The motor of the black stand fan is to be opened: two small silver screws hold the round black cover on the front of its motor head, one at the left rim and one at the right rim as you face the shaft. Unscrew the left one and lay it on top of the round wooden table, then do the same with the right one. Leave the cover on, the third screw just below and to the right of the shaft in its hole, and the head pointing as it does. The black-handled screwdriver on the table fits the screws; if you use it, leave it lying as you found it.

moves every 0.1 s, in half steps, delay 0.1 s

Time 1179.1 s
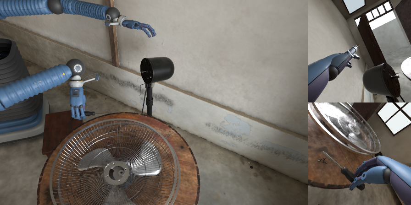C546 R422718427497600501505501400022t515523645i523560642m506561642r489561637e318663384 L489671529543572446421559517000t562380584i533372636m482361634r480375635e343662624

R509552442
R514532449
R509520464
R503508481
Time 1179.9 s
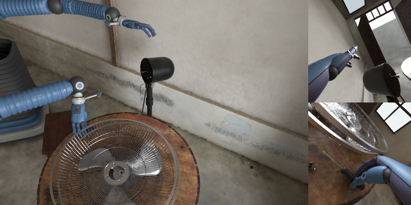C546 R424731415498600500503500400022t515523645i523560642m506561642r489561637e315667381 L489671529543572446421559517000t562380584i533372636m482361634r480375635e343662624

R498496501
hold
R500496500500502500500
R501496502
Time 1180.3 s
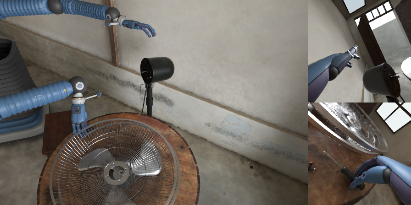C546 R424731415498600500503500400022t515523644i523560643m506561642r489561637e315667381 L489671529543572446421559517000t562380584i533372636m482361634r480375635e343662624

hold
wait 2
R496496502
R496500502
R498504501
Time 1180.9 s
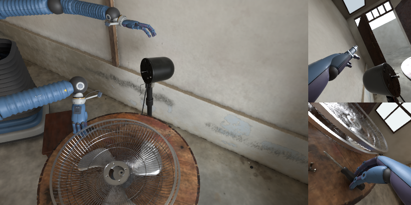C546 R425731415498600500502500400022t515523644i523560643m506561642r489561637e315667382 L489671529543572446421559517000t562380584i533372636m482361634r480375635e343662624

R498506501
R498504501
R498504501
R498502501
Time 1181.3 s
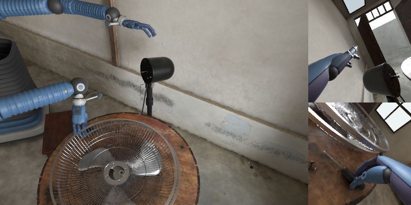C546 R425733415498600500502500400022t515523644i523560643m506561642r489560637e315667382 L489671529543572446421559517000t562380584i533372636m482361634r480375635e343662624

R498494501
hold
hold
hold
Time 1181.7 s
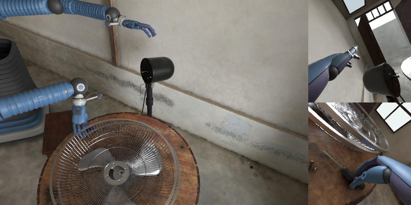C546 R425733415498600500502500400022t515523644i523560643m506561642r489560637e315667382 L489671529543572446421559517000t562380584i533372636m482361634r480375635e343662624

hold
L494496502
Rt501519499i499489496m499493497r500499500
Rt500504500i500497499m500498499
Rt500499500i500501500m500501500r500501500
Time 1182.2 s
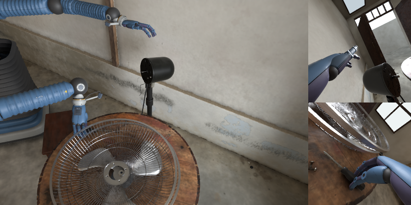C546 R425733415498600500502500400023t515523644i523560643m506561643r489561637e315667382 L489671529543572446421559517000t562380584i533372636m482361634r480375635e343662624

hold
Rt500499500i499501500m500501500r500502500
hold
Rt500496500i500503500m500504500r500504500
Rt500492500i500507499m500506499r500507500
Rt500489499i500509499m500508499r500509500
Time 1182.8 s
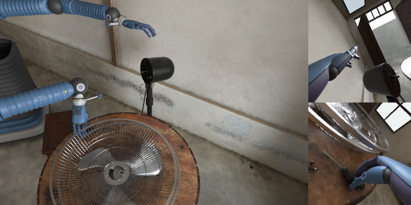C546 R425733415498600500502500400028t515520644i523563643m506564643r489563637e315667382 L489671529543572446421559517000t562380584i533372636m482361634r480375635e343662624

Rt499493500i500506500
Rt499497500
hold
hold
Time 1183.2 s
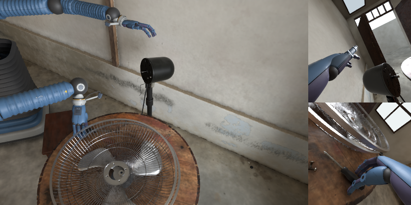C546 R425733415498600500502500400046t515511644i523571643m506571642r489572637e315667382 L489671529543572446421559517000t562380584i533372636m482361634r480375635e343662624

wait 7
R497478503
R496456506
R497432514
R499418520
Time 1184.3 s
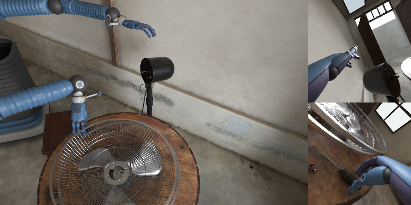C546 R425728416498600500502500400046t515511644i523571643m506571642r489572637e315667382 L489671529543572446421559517000t562380584i533372636m482361634r480375635e343662624

R503412527
R505414533e523476519
R506420534e525474520
R504430531e525474520
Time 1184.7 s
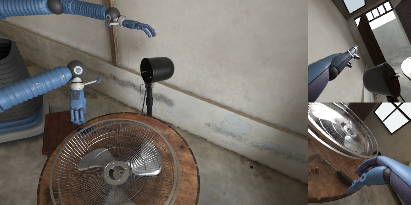C546 R426710422499600500502500400046t515511644i523571643m506571642r489572637e318663384 L490671529543572446421559517000t562380584i533372636m482361634r480375635e343662624

R501448523
R501460517
R499476509
Re507492506
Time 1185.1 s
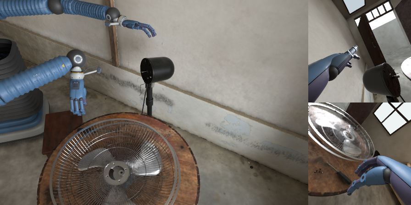C546 R427701426498600500502500400046t515511644i523571643m506571642r489572637e321659386 L489671529543572446421559517000t562380584i533372636m482361634r480375635e343662624

hold
hold
hold
Rt500499500i500502500m500499500
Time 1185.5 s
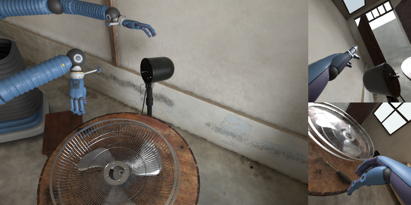C546 R427701426498600500502500400046t515511644i523571643m506571642r489572637e321658386 L489671529543572446421559517000t562380584i533372636m482361634r480375635e343662624

Rt500491500i499511501m499487493r500493497
Rt501480500i496525502m499470473r500476484
Rt500468496i495533500m500465451r501460456
Rt501476496i494527498m499478451r502467447
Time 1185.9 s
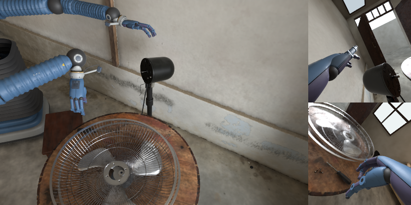C546 R427701426498600500502500400055t515498645i522589645m507548624r489555627e321658386 L489671529543572446421559517000t562380584i533372636m482361634r480375635e343662624

Rt500480494i494514498m501493468r502486453
Ri497505499
Rm501500495
Rr500500497
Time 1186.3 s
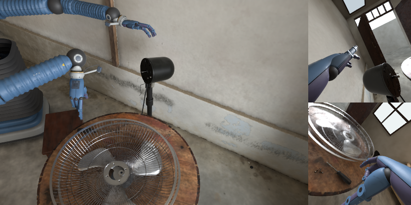C546 R427701426498600500502500400083t515474639i516610643m506534582r491531572e321658386 L489671529543572446421559517000t562380584i533372636m482361634r480375635e343662624

R502492504500498500500t500505502i500497500
R511488511499496498500t500509503i500493500
R522484521500494496500t500511502i500491500
R532478530500492496500t500510501i500490499
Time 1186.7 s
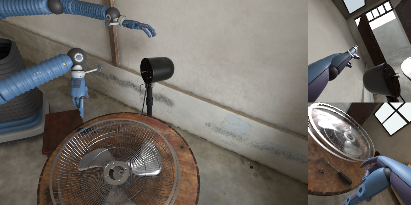C546 R428700427499600500504500400075t515480641i515605643m507534580r491531571e322658387 L489671529543572446421559517000t562380584i533372636m482361634r480375635e343662624

R537474532500490496500t500507502i500490500
R540474533500488494500t500510500i500489500
R540476533501488493500t500509500i500489500e534482529
R540480535500488494500t500507499i500489500e531484528
